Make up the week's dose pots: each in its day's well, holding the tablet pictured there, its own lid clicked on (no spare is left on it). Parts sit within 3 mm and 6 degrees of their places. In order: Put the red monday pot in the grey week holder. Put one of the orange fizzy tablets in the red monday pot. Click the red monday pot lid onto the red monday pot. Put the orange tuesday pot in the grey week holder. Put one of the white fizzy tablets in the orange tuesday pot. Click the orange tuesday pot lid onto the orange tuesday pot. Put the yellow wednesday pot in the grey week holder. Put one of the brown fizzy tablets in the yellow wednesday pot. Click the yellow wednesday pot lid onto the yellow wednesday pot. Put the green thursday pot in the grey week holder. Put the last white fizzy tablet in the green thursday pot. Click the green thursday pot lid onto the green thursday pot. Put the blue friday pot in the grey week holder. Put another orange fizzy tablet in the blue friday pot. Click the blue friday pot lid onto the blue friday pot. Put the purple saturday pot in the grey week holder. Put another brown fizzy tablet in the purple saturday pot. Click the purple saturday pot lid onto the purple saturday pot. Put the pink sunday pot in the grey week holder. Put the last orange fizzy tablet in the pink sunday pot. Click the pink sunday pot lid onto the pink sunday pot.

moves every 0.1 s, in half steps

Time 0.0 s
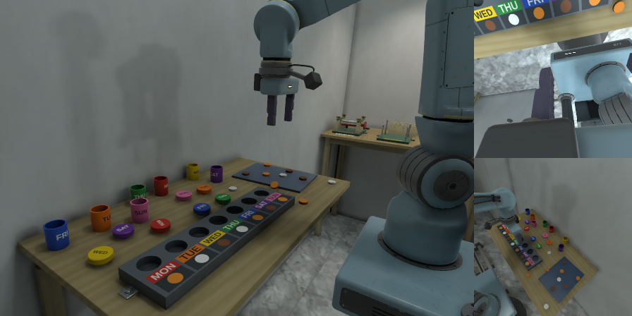C516 R520528407500600500557500582072e595449398

hold
R501500502
R502500504 B500502500
R505500506 B500504500
R506500508 B500505500
R508500512 B500506500
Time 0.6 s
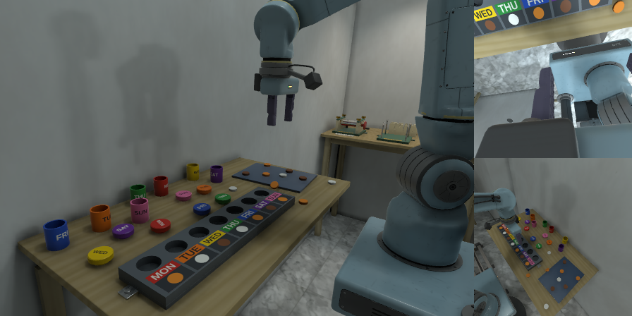C516 R520528407500600500557500582072e595449397

R509500514 B500508500
R511500515 B500510500
R513500518 B500511500
R514500520 B500512500
R515500522 B500513500
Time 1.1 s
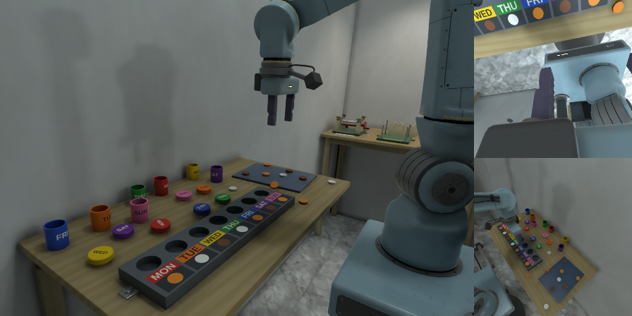C516 R520528408500600500557500582072e594449393

R515500522 B500514500
R516500526 B500515500
R517500527 B500515500
R519500527 B500515500
R519500527 B500516500
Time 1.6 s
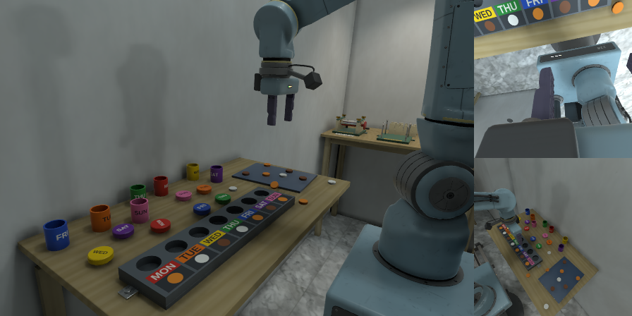C516 R520528408500600500557500582072e593449386

R518500525 B500517500
R517500527 B500517500
R518500529 B500516500
R518500525 B500515500
R518500525 B500514500
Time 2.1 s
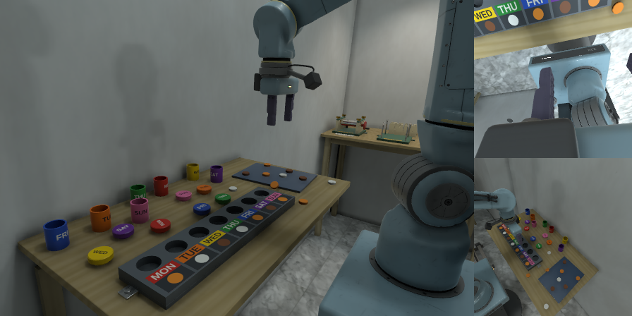C516 R520528407500600500557500582072e590449379

R515500524 B500514500
R515500522 B500514500
R514500520 B500513500
R513498518 B500511500
R512498516 B500509500
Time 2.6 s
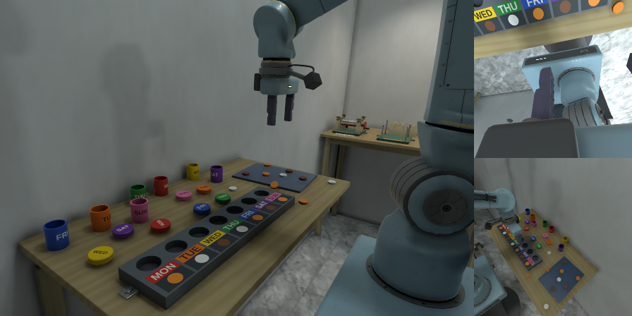C516 R520528407500600499557500582072e587449373

R509500514 B500508500
R508500512 B500507500
R507500510 B500506500
R505500506 B500504500
hold
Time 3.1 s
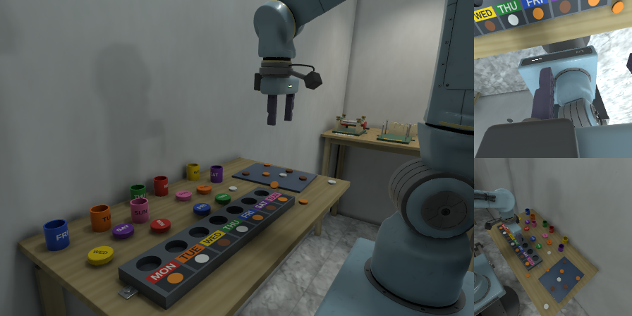C516 R520528407500600499557500582072e586449370

hold
hold
hold
R476514509501500502475
R448530522
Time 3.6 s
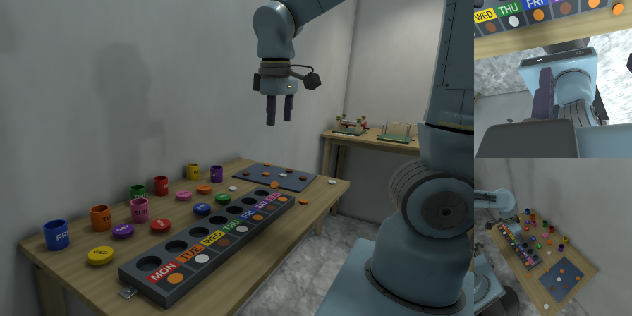C516 R518529408500600500557500582071e584449371

R424542531501500502500
R415548535504500505500
R409552537505500506500
R408554538505500506500
R406552539505500506500
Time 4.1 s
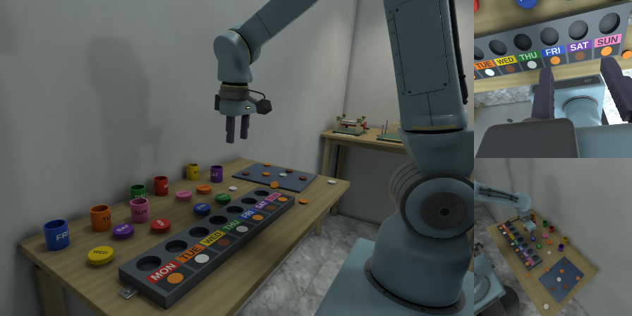C516 R495542418496600503557500582047e557453378

R406552539503500507500
R408552538503500507500
R408552538506500508500
R407552537506500508500
R408552538505500506500
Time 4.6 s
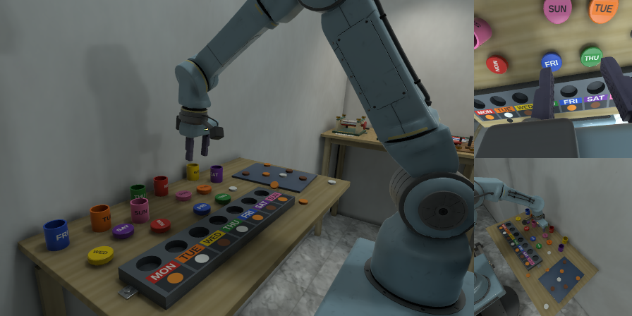C516 R469557429490599507557500582047e533465387

R408552538503500507500
R409550537503500507500
R422544532
R440532523502500504500
R466518513
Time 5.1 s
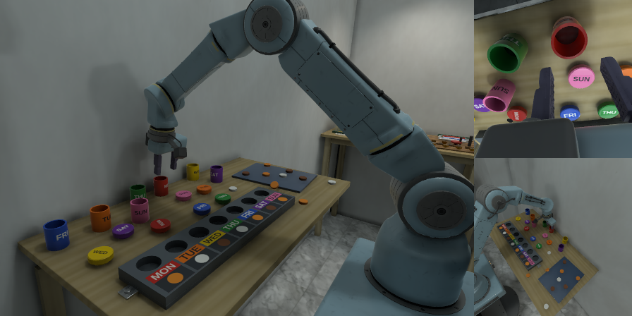C516 R448569438486599509557500582047e515481394

hold
hold
hold
hold
R497512503
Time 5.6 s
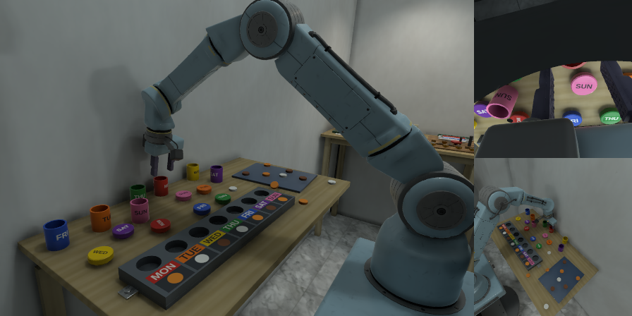C516 R446570438486598510557500582047e514482395

R493526508
R491542509
R492548506
R496536506
R500516504
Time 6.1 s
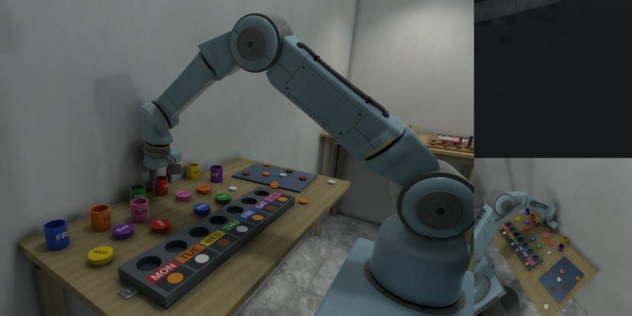C516 R445580441486599510557500582047e510488397

R501504502
R500502500
R500500500500500500489
hold
hold
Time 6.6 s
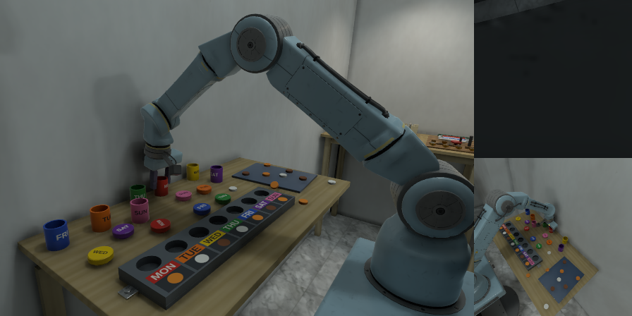C516 R445580441486599510557500582040e510488398

R500500500500500500493
hold
hold
hold
hold
R502476490
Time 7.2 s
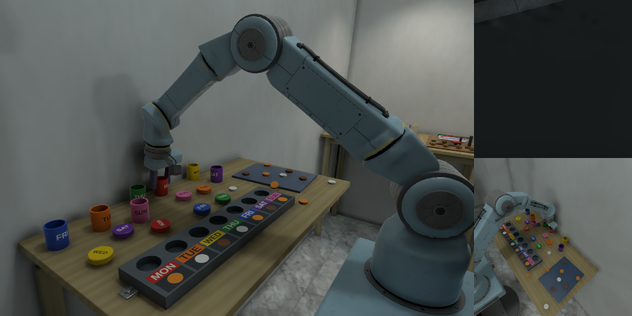C516 R445580440486599509557500582039e510488398

R505454473
R512452444
R516464420
R518468406
R519470403
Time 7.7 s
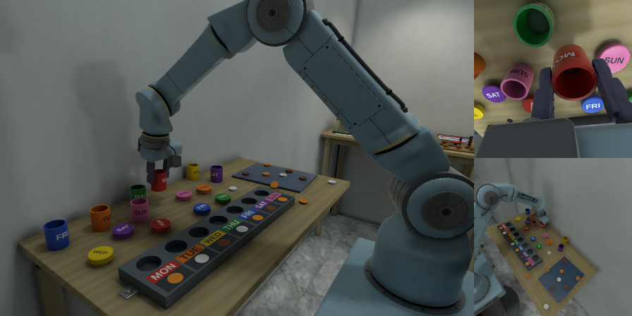C516 R449568421485598510557500582039e517477386

R519476403
R519482403
R520490400e523476436
R519498399e522480437
R518502397
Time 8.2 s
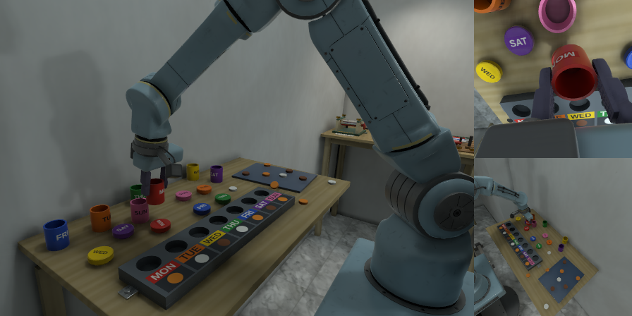C516 R454565393486598510557500582039e524469369

R520502400
R520504400
R519504399
R519506399
R521506402
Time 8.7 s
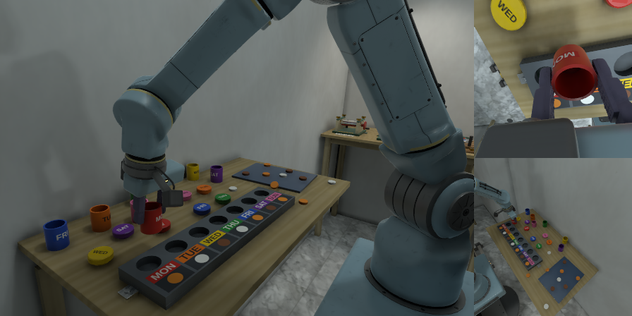C516 R459567366486599510557500582039e529466355

R517504417
R512504435
R507512462
R503518488
hold
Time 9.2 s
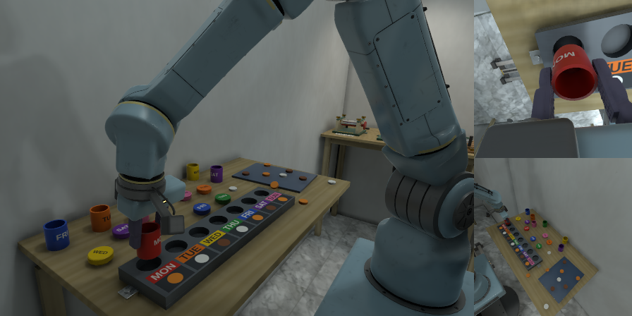C516 R462569354486599510557500582039e531467348

R501504502
hold
hold
R496512502
R494524501
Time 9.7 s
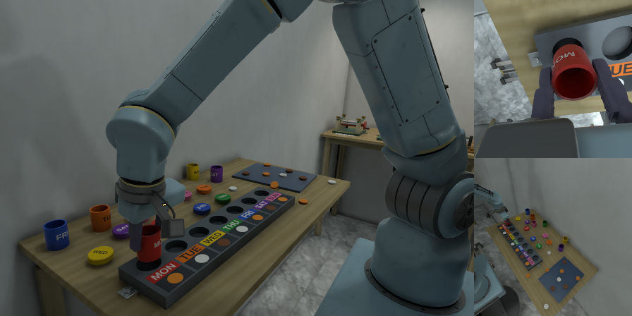C516 R461571355486599510557500582039e530467348

R496528500
R500524500
R500526500
R500526500
R500516500
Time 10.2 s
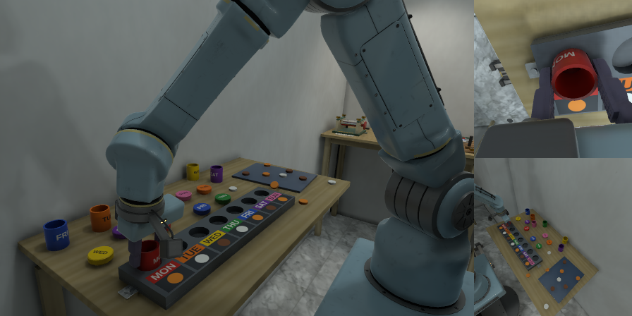C516 R461578354486599510557500582039e526471347

hold
hold
R502502499500500500510
R502502499500500500508
R500502500
hold
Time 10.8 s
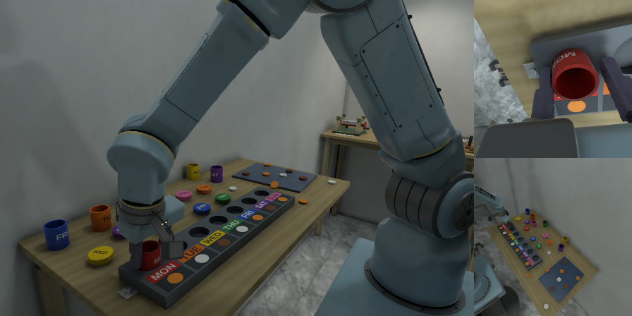C516 R461579354486599510557500582047e526471347

R499496498
R498490496
R497474497
R499454498
R506438513500500500485
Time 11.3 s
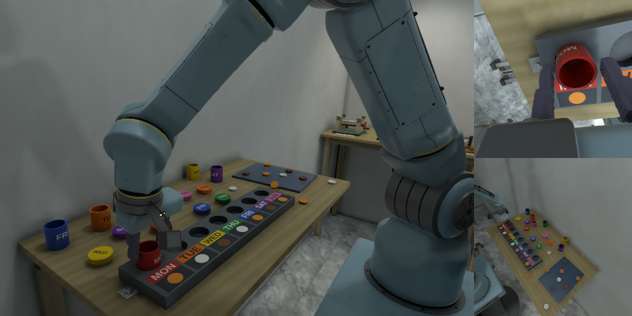C516 R461573354486599510557500582047e529468347

R517438536
R529456564
R542480582499500498500
R547500593498500496500
R548508595498500496500
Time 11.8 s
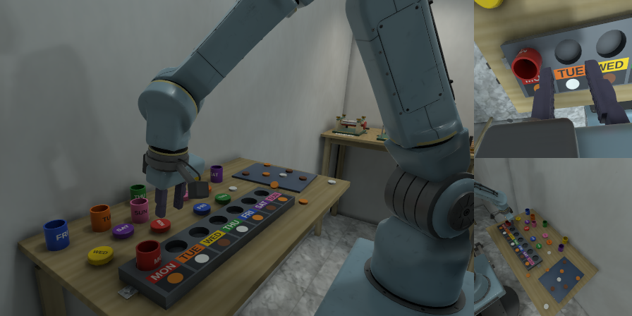C516 R470564371487599509557500582032e538461358

R548508595498500496500
R549508596498500496500
R549510596498500496500
R548510595498500496500
R549508596498500496500
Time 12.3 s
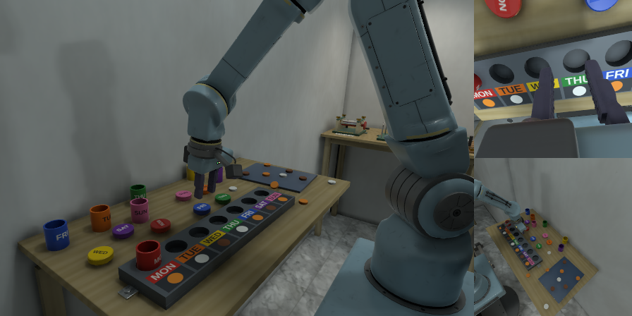C516 R483566397490599507557500582032e542459371

R549508596498500496500
R548508595498500496500
R548510595497502495500
R548510595497502495500
R548510595498500496500e497510546
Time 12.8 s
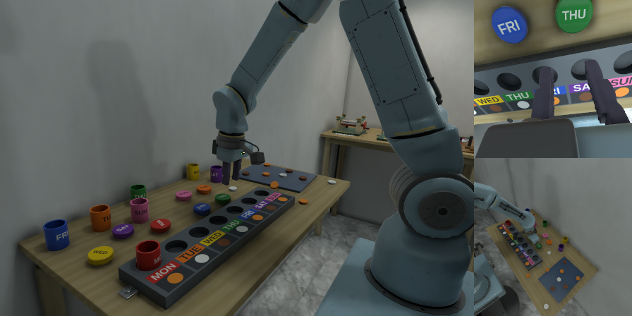C516 R497568424494600504557500582032e543459385

R549508596498500496500
R549508596498500496500
R551510596498500496500
R548510595498500496500
R548508595498500496500
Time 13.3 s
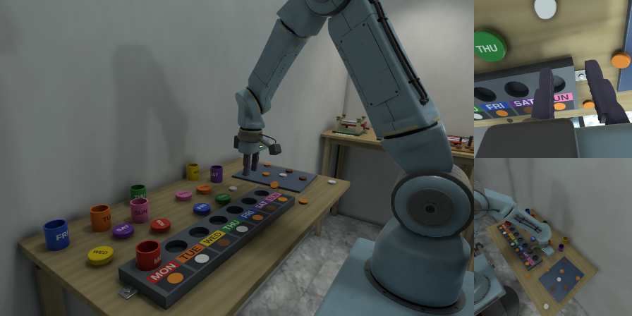C516 R510571450497600502557500582032e543463400

R550508594498500496500
R550510594498500496500
R548510595
R541512584499500498500
R536518567
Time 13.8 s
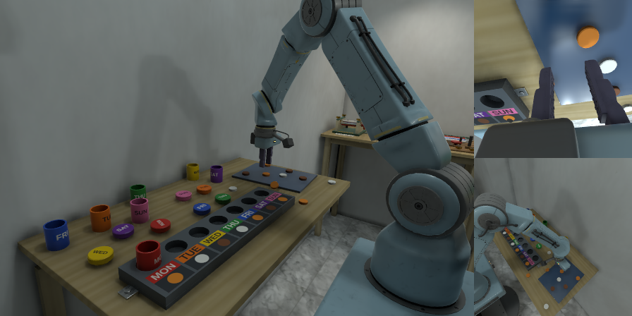C516 R523574475500600500557500582032e545470417

R523518545
R509508520
hold
hold
hold
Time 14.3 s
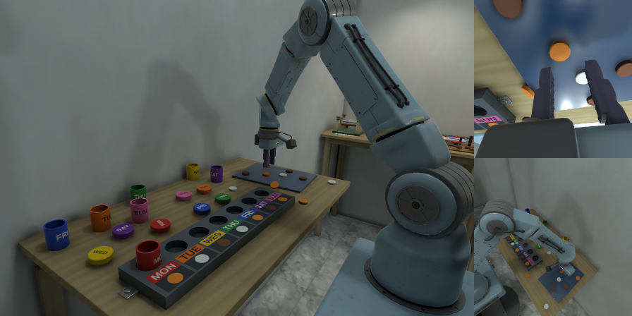C516 R526576481500600500557500582032e546473421

R494518496
R487534495
R490536498
R497526499
R501518502
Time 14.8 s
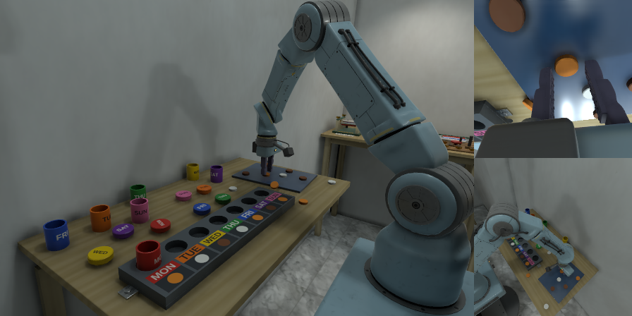C516 R525583480500600500557500582032e543476424

R502512504
hold
hold
R500500500500500500491
hold
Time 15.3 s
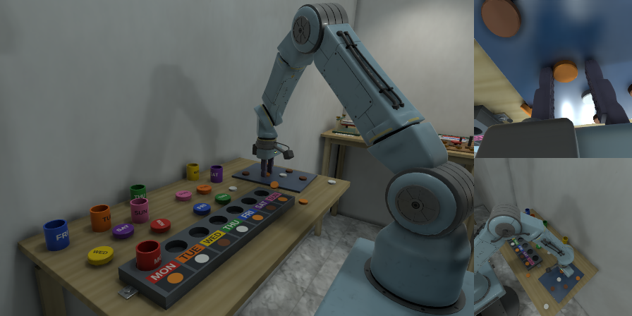C516 R525584481500600500557500582030e543477425

hold
hold
R500500500500500500497
hold
hold
hold
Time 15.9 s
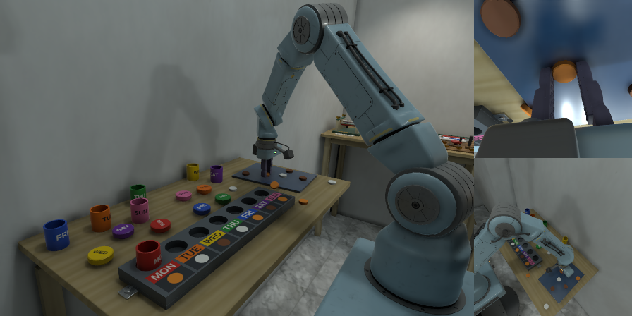C516 R525584481500600500557500582024e543477425

R491486480
R478474457
R466472432
R459482416e480472439
R453486407
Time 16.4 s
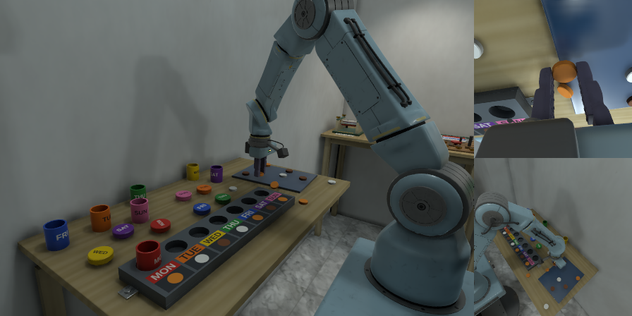C516 R517579465500600500557500582024e541471414

R452486405
R455486408
R455488406
R452488405
R452486405
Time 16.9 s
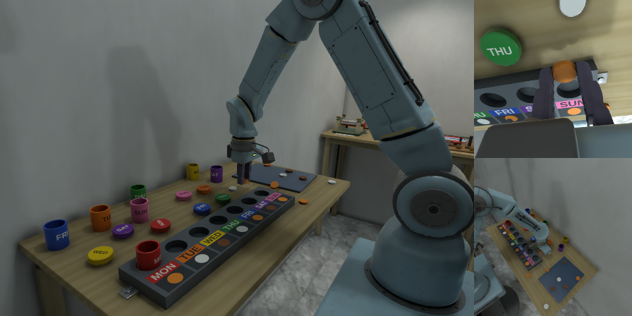C516 R504575439500600500557500582024e538465397

R454486405
R455486406
R452488405
R452488405
R454486405
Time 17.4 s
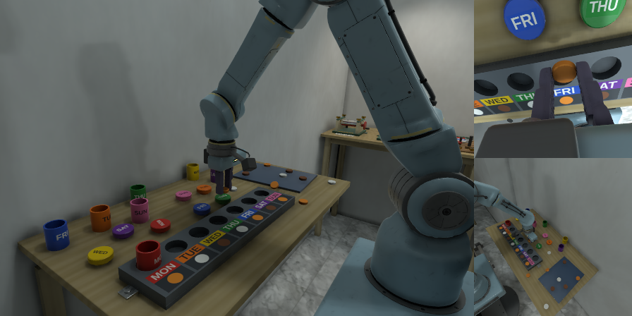C516 R491572412500600501557499582024e537462382

R455486406
R453488407
R453488407
R455486406
R454486405498500501500
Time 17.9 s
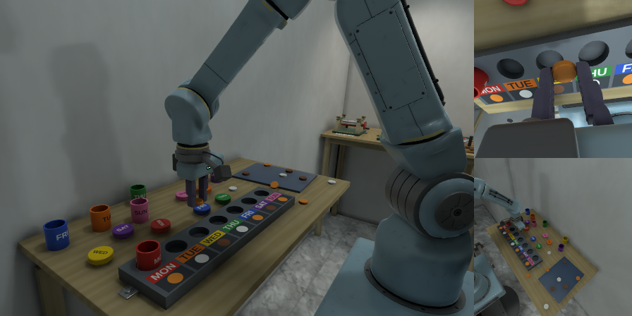C516 R478568387500600500557500582024e535462369

R454488405
R455488406
R455486406e485514449
R455488408e484516450
R460490419
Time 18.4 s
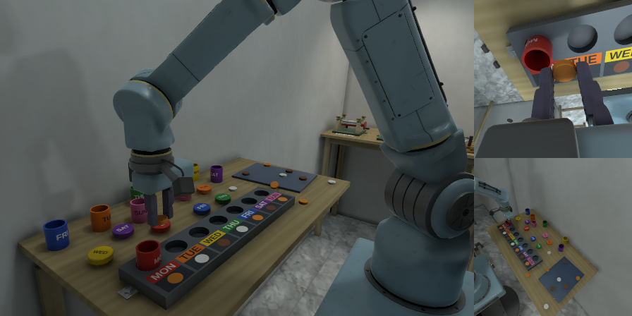C516 R465564361500600500557500582024e531465356

R470492441
R485496467
hold
hold
hold
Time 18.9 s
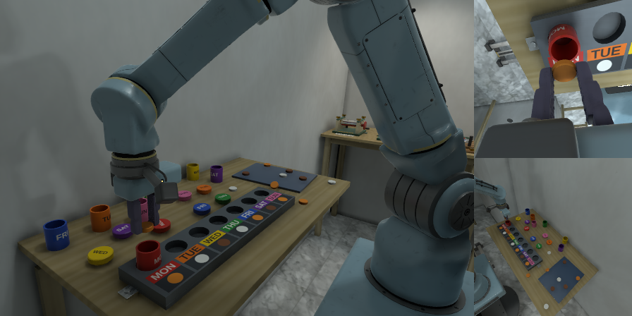C516 R462563355500600500557500582024e529467353

R501524502
R502546504
R499544503500500500496
R500528500500500500510
R502514499500500500509
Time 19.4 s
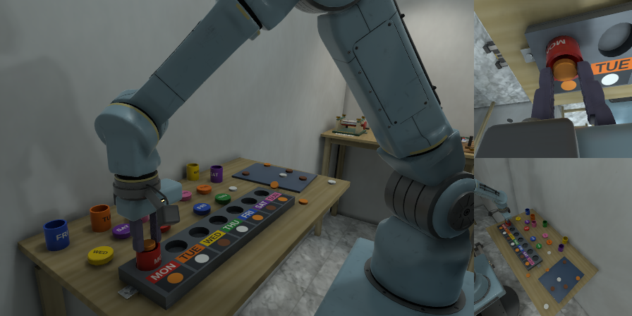C516 R463572356500600500557500582029e525470352

R500504500
hold
R499498503499500498500
R499492512492500488500
R495484522485500478500
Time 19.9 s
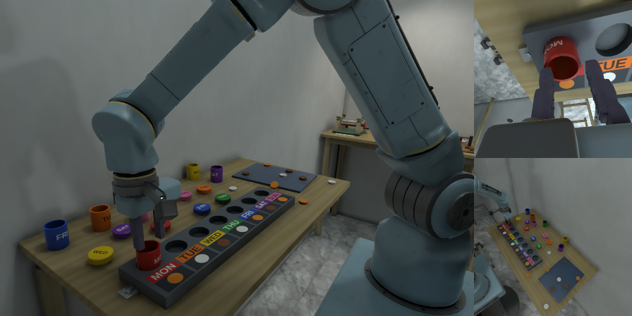C516 R462571357506600496557500582033e524470354

R493478528482500475500
R496480524482500475500
R497488517488500484500
hold
hold
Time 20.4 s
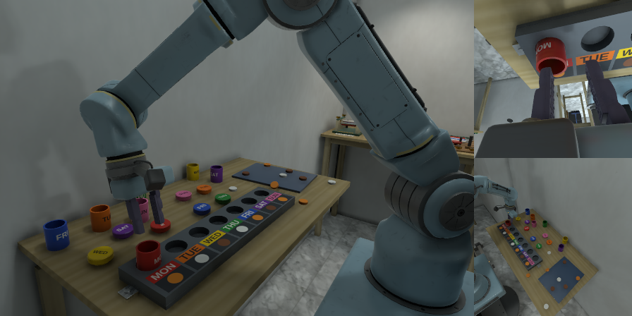C516 R461567361521597485557500582033e518474361

R506504495508500512521
R514508491515500524500
R519508489520500528500
R514514491518500525500
R508538494511500515500
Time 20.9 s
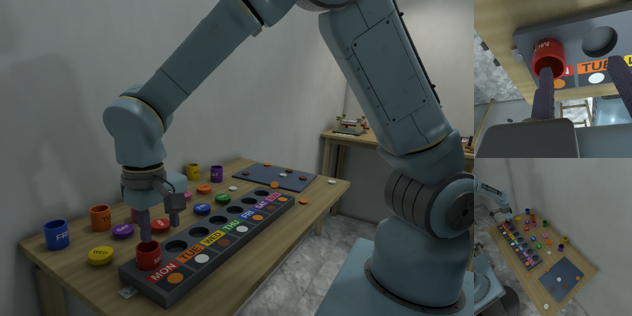C516 R465571359501600499557500582054e526468356

R504562498
R499558503
R500536500
R504516498
R505504497
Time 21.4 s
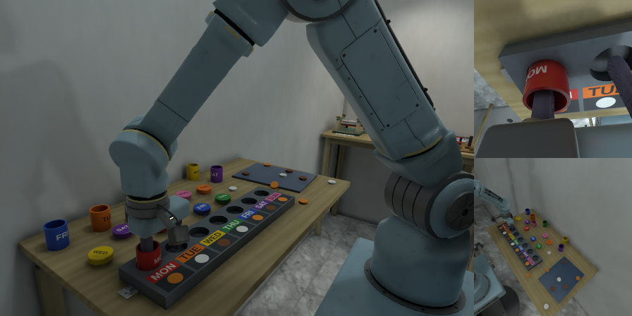C516 R465581359500600500557500582054e521472354

R505494497
R502482499
R498456501
R496436502499500498500
R491446504493500490500
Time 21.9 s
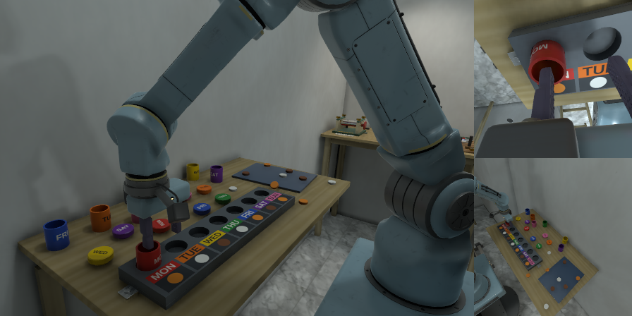C516 R465571359502600499557500582054e526469355

R485472509485500478500
R481488511481500473500
R483488510482500475500
R489492505488500484500
R496498502
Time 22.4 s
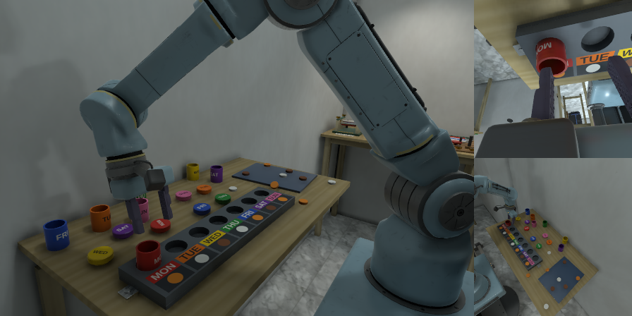C516 R461568361521597486557500582054e519474362

hold
hold
R497506521503500503497
R493512543506500508500
R492518563509500514500
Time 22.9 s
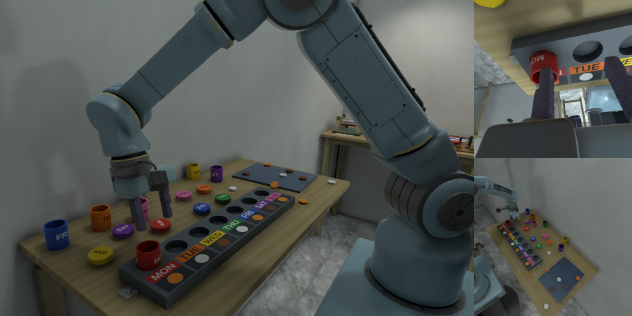C516 R460569368516598488557500582051e518474363

R490522573512500516500
R489522580513500518500
R490520578513500518500
R491516566511500515500
R492514550507500510500
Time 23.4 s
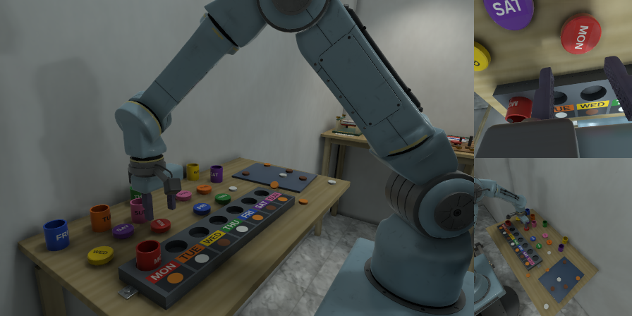C516 R458575387502600499557500582051e518474369

R497508526
R500502509501500502500
hold
hold
R496518502
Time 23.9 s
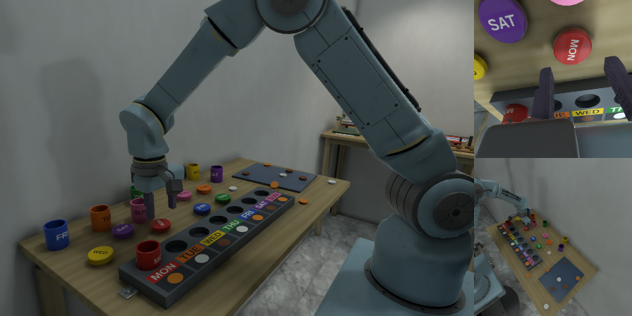C516 R457576390500600500557500582051e518474370

R492536506
R494542505
R498532501e482516495
R503522501
R502512504
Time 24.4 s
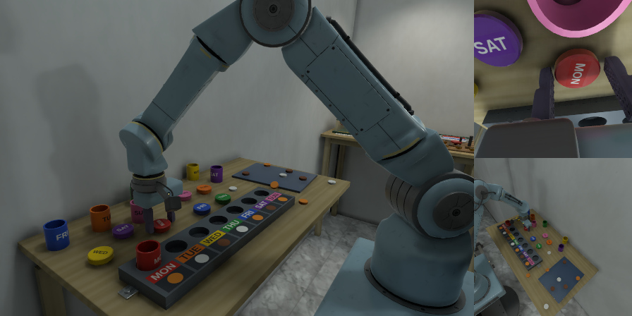C516 R457584391500600500557500582051e513479370

R502504504
hold
hold
R500500500500500500487
hold
hold
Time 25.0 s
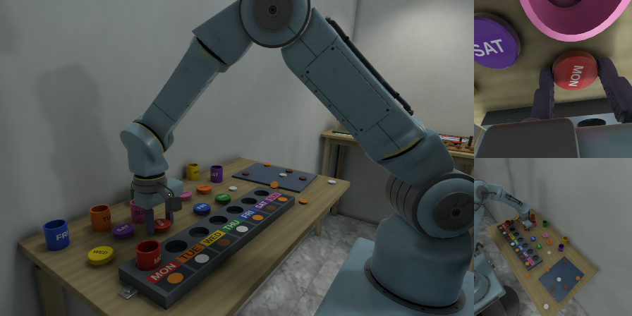C516 R457585391500600500557500582043e513479371

hold
hold
hold
R500500500500500500490
hold
hold
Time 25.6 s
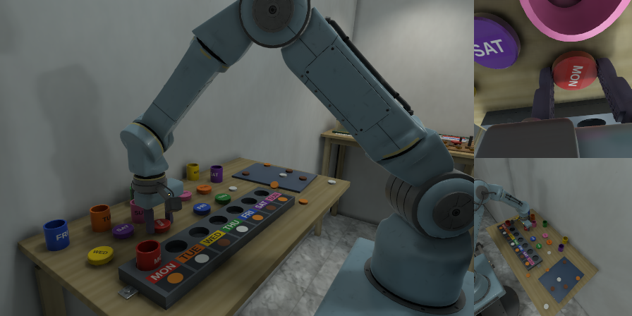C516 R457585391500600500557500582042e513479371

hold
hold
hold
R503476492
R503454479
R506448451
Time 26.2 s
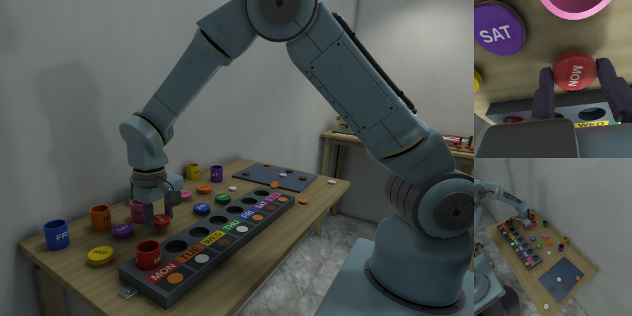C516 R457580389500600500557500582042e516476369

R508454426
R512456415
R511456414
R510458412
R511462414
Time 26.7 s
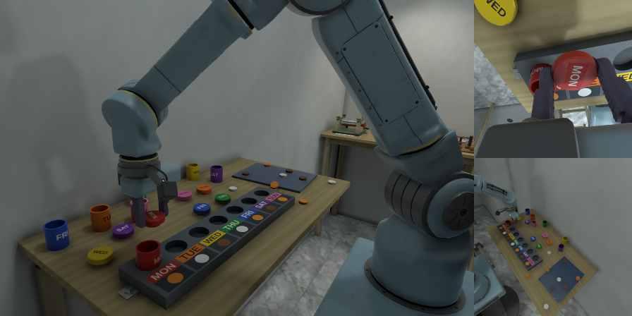C516 R460567366500600500557500582042e525469357

R509470423
R506480442
R503496468
R502510490
R500512500
